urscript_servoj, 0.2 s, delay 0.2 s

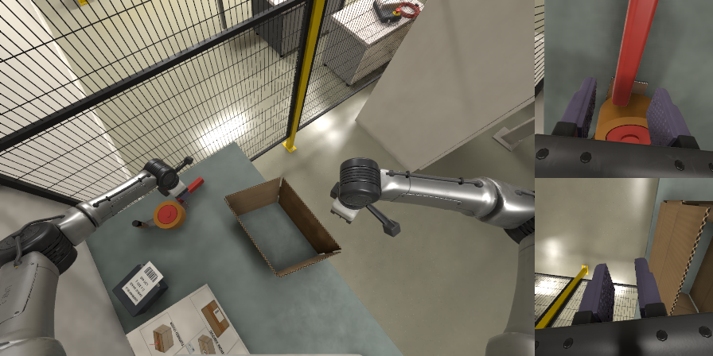R joints 64 49 -87 129 69 -100 29, 351 -212 1184, -8 -19 -98, -79 61 -6, 25. L joints 41 44 -75 75 60 -62 -9, 484 338 939, 0 0 -100, -68 -73 0, 55. Torso joints 634. Base. Head 0 69. Camera 216 0 1757, 36 0 -93, 0 -100 0
servoj([1.1207, 0.8469, -1.5169, 2.2588, 1.2126, -1.7468, 0.5124]) # right
rq_move(187) # right
servoj([0.7114, 0.7673, -1.3057, 1.3111, 1.0537, -1.0876, -0.1654]) # left
rq_move(106) # left
set_torso([0.634])
set_base([0.000, 0.000, 0.0000])
set_head([-0.0007, 1.1993])

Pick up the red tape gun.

servoj([0.6687, 0.6641, -1.3075, 1.1095, 1.0493, -0.9897, -0.2507]) # left
set_base([0.000, 0.000, 0.0004])
